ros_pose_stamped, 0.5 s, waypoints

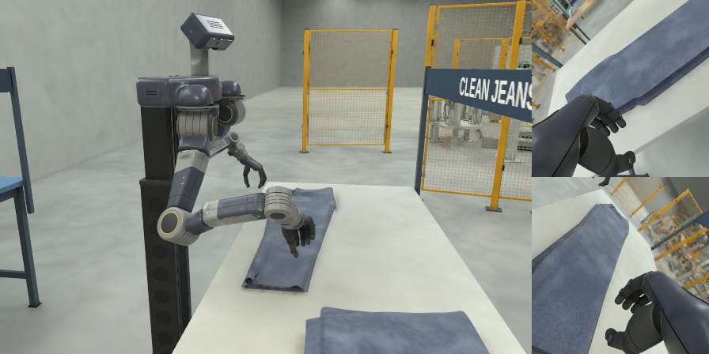R 386 -285 116, 20 18 -96, 10 97 21, 38, tips 15 20 124, 21 73 125, 4 73 125, -12 73 121, -28 76 109. L 128 466 88, 0 -1 -100, -100 0 0, 37, tips 15 -21 124, 21 -73 126, 4 -73 126, -12 -73 122, -28 -75 109. Base. Camera 466 -1438 616, -14 96 -25, 99 15 0
right_pose: {position: {x: 0.3856, y: -0.2853, z: 0.1158}, orientation: {x: 0.061, y: 0.989, z: 0.098, w: 0.094}}
right_gripper: {position: 0.0378}
right_thumb: {thumb_x: 0.0151, thumb_y: 0.0204, thumb_z: 0.1242}
right_index: {index_x: 0.0210, index_y: 0.0733, index_z: 0.1252}
right_middle: {middle_x: 0.0039, middle_y: 0.0732, middle_z: 0.1255}
right_ring: {ring_x: -0.0125, ring_y: 0.0732, ring_z: 0.1214}
right_little: {little_x: -0.0277, little_y: 0.0758, little_z: 0.1091}
left_pose: {position: {x: 0.1283, y: 0.4660, z: 0.0875}, orientation: {x: 0.709, y: -0.705, z: 0.002, w: 0.003}}
left_gripper: {position: 0.0375}
left_thumb: {thumb_x: 0.0152, thumb_y: -0.0206, thumb_z: 0.1241}
left_index: {index_x: 0.0209, index_y: -0.0729, index_z: 0.1257}
left_middle: {middle_x: 0.0038, middle_y: -0.0731, middle_z: 0.1256}
left_ring: {ring_x: -0.0123, ring_y: -0.0734, ring_z: 0.1220}
left_little: {little_x: -0.0281, little_y: -0.0751, little_z: 0.1092}
base: {forward: 0.0000, left: 0.0000, turn_left: 0.000}

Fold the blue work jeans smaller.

right_pose: {position: {x: 0.3237, y: -0.3155, z: 0.0743}, orientation: {x: 0.026, y: 0.999, z: 0.042, w: 0.004}}
right_gripper: {position: 0.0375}
right_thumb: {thumb_x: 0.0151, thumb_y: 0.0204, thumb_z: 0.1245}
right_index: {index_x: 0.0209, index_y: 0.0741, index_z: 0.1254}
right_middle: {middle_x: 0.0039, middle_y: 0.0733, middle_z: 0.1251}
right_little: {little_x: -0.0279, little_y: 0.0750, little_z: 0.1093}
left_pose: {position: {x: 0.1284, y: 0.4661, z: 0.0877}, orientation: {x: 0.709, y: -0.705, z: 0.003, w: 0.003}}
left_thumb: {thumb_x: 0.0152, thumb_y: -0.0201, thumb_z: 0.1241}
left_index: {index_x: 0.0209, index_y: -0.0729, index_z: 0.1249}
left_ring: {ring_x: -0.0122, ring_y: -0.0735, ring_z: 0.1219}
left_little: {little_x: -0.0280, little_y: -0.0753, little_z: 0.1092}
base: {forward: 0.0002, left: 0.0002, turn_left: 0.000}
